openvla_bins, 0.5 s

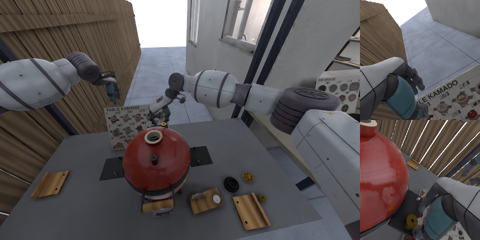R -114 12 693, 0 74 67, -99 10 -12, 20, tips 18 29 153, 23 86 154, 9 54 93. L -387 -126 720, 0 75 66, 18 65 -74, 34, tips 22 -31 153, 34 -85 154, 9 -85 154. Base. Head 12 41. Camera 733, 0 -75 -66

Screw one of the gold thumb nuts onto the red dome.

159 140 114 128 128 128 36 131 131 128 128 128 128 128 128 128 128 128 128 128 128 128 71 128 128 128 128 128 128 128 128 128 128 128 128 128 128
